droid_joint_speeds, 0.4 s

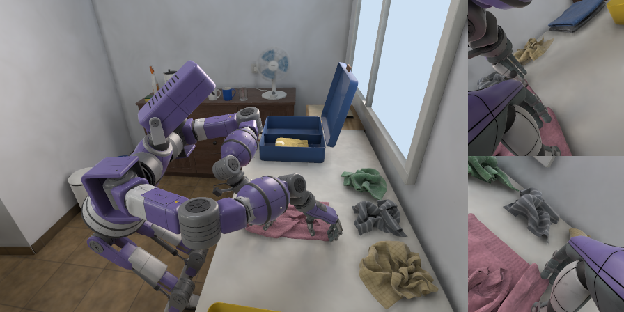R joints 132 29 -101 82 66 -59 56, 676 -80 29, 0 0 -100, 99 12 0, 36, tips 15 22 124, 21 72 125, 4 73 125, -13 73 122. L joints 135 14 -98 116 58 -84 96, 472 -80 40, 1 0 -100, -98 17 -1, 36, tips 15 -21 124, 21 -72 125, 4 -73 125, -12 -73 121. Torso joints 282. Base. Camera 589 -750 690, -23 84 -49, 97 22 -7

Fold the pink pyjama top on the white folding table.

[-0.04, -0.04, -0.01, -0.02, -0.10, -0.04, 0.22, 0.62, 0.000, 0.000, 0.000, 0.000, 0.000, 0.000, 0.000, 0.000, 0.000, 0.000, 0.000, 0.000, -0.07, -0.03, -0.05, -0.01, -0.10, 0.01, 0.05, 0.62, 0.000, 0.000, 0.000, 0.000, 0.000, 0.000, 0.000, 0.000, 0.000, 0.000, 0.000, 0.000, 0.000, 0.000, 0.000, 0.000]
